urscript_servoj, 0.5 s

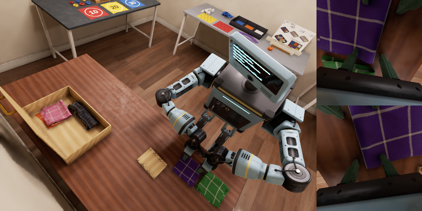R joints 95 23 -87 107 66 -85 -6, 437 -37 21, 7 8 -99, 100 0 7, 54. L joints 122 24 -118 111 80 -59 -1, 439 72 20, 7 -9 -99, -100 0 -7, 54. Torso joints 403. Base. Camera 1007 -45 1005, -57 -29 -76, -63 75 19
servoj([1.6610, 0.4040, -1.5247, 1.8711, 1.1449, -1.4888, -0.1109]) # right
rq_move(130) # right
servoj([2.1226, 0.4167, -2.0657, 1.9302, 1.3951, -1.0213, -0.0147]) # left
rq_move(130) # left
set_torso([0.403])
set_base([0.000, 0.000, 0.0000])

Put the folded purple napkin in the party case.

servoj([1.6549, 0.4038, -1.5284, 1.8664, 1.1378, -1.4829, -0.1133]) # right
servoj([2.1146, 0.4123, -2.0679, 1.9248, 1.3874, -1.0183, -0.0116]) # left
